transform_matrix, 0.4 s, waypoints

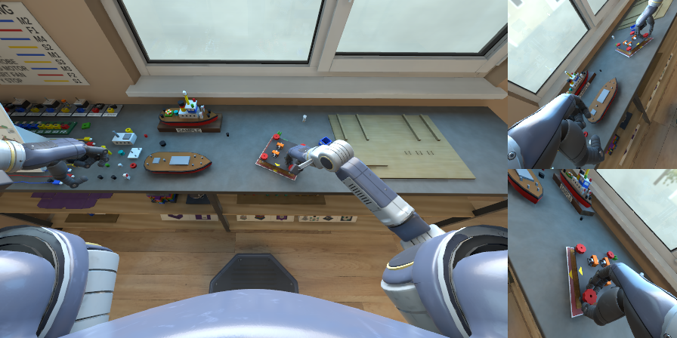R 482 -154 46, 1 0 -100, 90 44 1, 22, tips 17 28 124, 23 66 125, 6 65 124, -11 43 56, -22 41 51. L 344 420 232, 0 -1 -100, -88 48 0, 21, tips 17 -22 107, 17 -72 108, 6 -43 74, -10 -40 66, -21 -39 60. Base. Head 0 57. Camera 102 1 633, 54 0 -84, 0 -100 0
right matrix: -0.442 0.897 0.005 0.482 0.897 0.442 0.004 -0.154 0.001 0.006 -1.000 0.046; gripper: 0.022; thumb: 0.017 0.028 0.124; index: 0.023 0.066 0.125; middle: 0.006 0.065 0.124; ring: -0.011 0.043 0.056; little: -0.022 0.041 0.051
left matrix: -0.483 -0.876 -0.001 0.344 -0.876 0.483 -0.006 0.420 0.006 -0.002 -1.000 0.232; gripper: 0.021; thumb: 0.017 -0.022 0.107; index: 0.017 -0.072 0.108; middle: 0.006 -0.043 0.074; ring: -0.010 -0.040 0.066; little: -0.021 -0.039 0.060
base: 0.000 0.000 0.000
head: 0.000 1.000

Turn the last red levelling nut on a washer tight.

right matrix: -0.130 0.991 0.005 0.482 0.991 0.130 0.004 -0.153 0.003 0.005 -1.000 0.046; gripper: 0.006; thumb: 0.021 0.053 0.115; index: 0.022 0.053 0.121; middle: 0.006 0.055 0.120; ring: -0.011 0.044 0.056; little: -0.021 0.041 0.052
left matrix: -0.483 -0.876 0.000 0.344 -0.876 0.483 -0.006 0.420 0.005 -0.002 -1.000 0.232; middle: 0.006 -0.043 0.075; ring: -0.010 -0.041 0.067; little: -0.021 -0.038 0.059
